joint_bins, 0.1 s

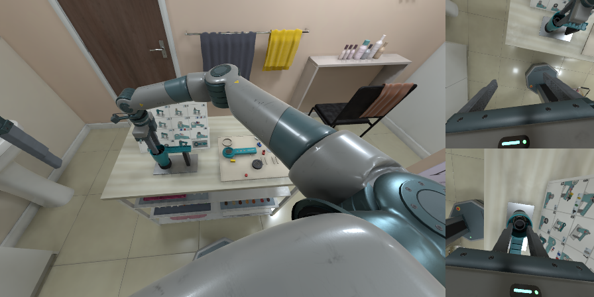R joints 87 -1 -103 65 -88 77 -5, 668 85 1007, 0 0 -100, 94 -33 0, 39. L joints -26 131 33 123 121 -72 49, 463 330 1275, 0 0 -100, 0 -100 0, 128. Torso joints 858. Base. Head -24 52. Camera 125 -28 1576, 56 -25 -79, -40 -91 0

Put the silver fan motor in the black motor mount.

130 137 128 139 127 128 130 84 128 128 128 128 128 128 128 255 128 128 128 128 128 128
